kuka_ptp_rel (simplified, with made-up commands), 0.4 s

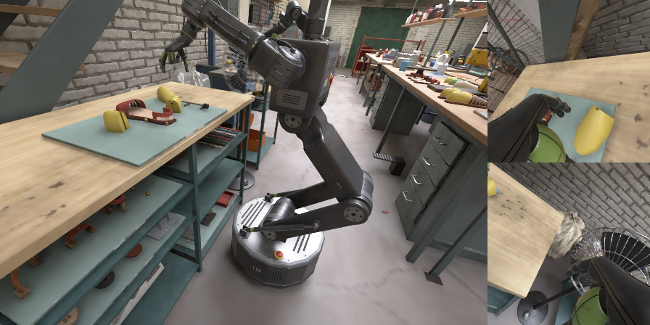R joints 126 87 -79 133 97 -98 47, 319 -325 1079, 0 0 -100, 100 -1 0, 83, tips 15 -2 125, 24 96 125, 6 97 125, -10 40 66, -22 39 60. L joints 118 7 -116 68 90 -96 111, 583 101 1002, -1 0 -100, -53 -85 1, 90, tips 15 6 124, 24 -99 126, 6 -100 125, -10 -40 66, -21 -39 60. Torso joints 330. Base. Camera -195 897 1178, 38 -77 -52, -87 -48 7

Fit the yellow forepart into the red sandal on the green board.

R: PTP_REL {A1 0.07, A2 0.08, A3 0.07, A4 0.09, A5 0.09, A6 -0.06, A7 0.02}
R: GRIP(83.8)
L: PTP_REL {A1 -9.59, A2 -4.67, A3 -2.65, A4 -19.26, A5 -2.57, A6 0.95, A7 -1.91}
L: GRIP(90.3)
